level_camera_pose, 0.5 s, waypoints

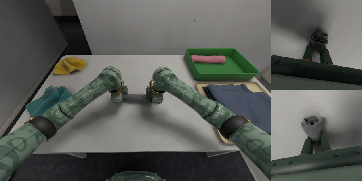R 85 490 329, -10 97 23, -1 24 -97, 20. L -75 489 333, 10 96 24, 0 -25 97, 19. Base. Head 0 52. Camera 512, 0 79 61, 100 0 0
R521623332490597523499524403020 L481622333510596524500475597019 B500500500 E500500

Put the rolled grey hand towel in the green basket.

R521613334494596527499527404010 L481613336506596528500472596008
